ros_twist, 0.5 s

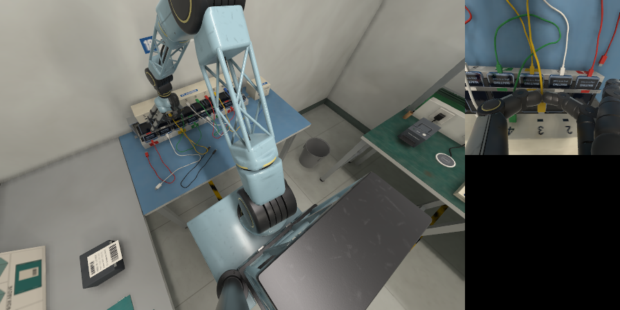R 741 57 948, 14 6 -99, 4 100 7, 0, tips 0 -13 158, 30 118 163, 0 9 160, -30 116 163. Base. Camera -3 164 1631, 44 -31 -85, -57 -82 0

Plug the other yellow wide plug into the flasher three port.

twist: {linear: {x: 0.017, y: -0.003, z: -0.002}, angular: {x: 0.00, y: 0.00, z: 0.00}}
gripper: {position: 0.000}
thumb: {thumb_x: 0.000, thumb_y: 0.000, thumb_z: 0.000}
index: {index_x: 0.000, index_y: 0.000, index_z: 0.000}
middle: {middle_x: 0.000, middle_y: 0.000, middle_z: 0.000}
ring: {ring_x: 0.000, ring_y: 0.000, ring_z: 0.000}
cmd_vel: {linear: {x: 0.000, y: 0.000}, angular: {z: 0.000}}
